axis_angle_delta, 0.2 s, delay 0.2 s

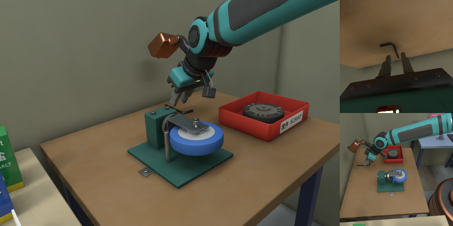R 929 -150 39, 58 -3 -81, 4 100 0, 27. Camera 382 296 296, 74 -55 -39, -62 -78 -6

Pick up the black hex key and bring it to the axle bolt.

position: 0.1 0.0 -0.4; rotation: 0.03 -1.00 -0.01 0.4
